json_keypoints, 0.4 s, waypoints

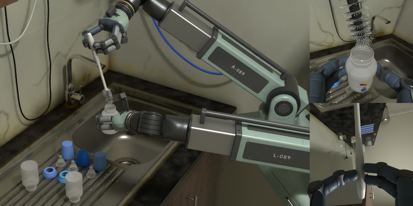R 640 -229 467, 68 61 -40, -63 77 9, 8, tips 0 -14 129, 12 11 130, -12 11 131. L 585 -253 220, 26 -87 -42, -96 -28 0, 45, tips 0 31 145, 12 -30 146, -12 -32 146. Camera 878 1050 1072, -27 -82 -51, -96 29 4
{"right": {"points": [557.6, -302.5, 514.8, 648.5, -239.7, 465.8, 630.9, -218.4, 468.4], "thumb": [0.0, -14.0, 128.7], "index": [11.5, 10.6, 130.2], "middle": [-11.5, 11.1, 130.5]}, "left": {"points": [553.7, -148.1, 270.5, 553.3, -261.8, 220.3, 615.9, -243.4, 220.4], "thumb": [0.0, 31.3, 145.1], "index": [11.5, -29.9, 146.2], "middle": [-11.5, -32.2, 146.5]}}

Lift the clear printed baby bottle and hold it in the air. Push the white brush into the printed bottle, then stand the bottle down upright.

{"right": {"points": [557.0, -300.5, 506.8, 645.5, -234.9, 458.0, 632.8, -219.5, 459.8], "thumb": [0.0, -5.8, 124.5], "index": [11.5, 2.7, 125.2], "middle": [-11.5, 3.9, 127.2]}, "left": {"points": [553.7, -148.1, 270.7, 560.4, -259.7, 220.4, 608.7, -245.5, 220.6], "thumb": [0.0, 8.1, 138.1], "index": [11.5, -10.3, 140.5], "middle": [-11.5, -11.4, 141.4]}}
